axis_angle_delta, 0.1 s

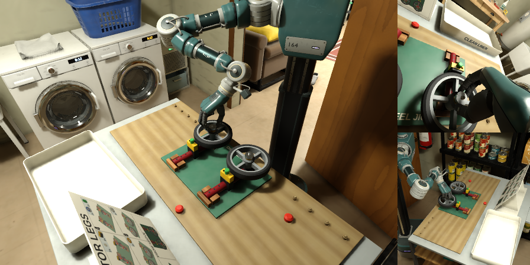R 383 -214 107, 0 1 -100, 70 -72 -1, 19, tips 14 30 124, 23 65 125, 6 63 124, -10 42 56, -22 41 51. Base. Camera 1060 118 703, -67 -39 -64, -47 88 -5

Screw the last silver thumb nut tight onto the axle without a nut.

position: 0.1 0.0 0.1; rotation: -0.07 0.02 -1.00 15.5; gripper: 0.4; thumb: 0.3 1.7 -0.5; index: -0.1 -0.8 -0.2; middle: 0.0 -0.7 -0.3; ring: 0.0 -0.1 0.1; little: 0.0 0.0 0.0
base: 0.0 0.0 0.0
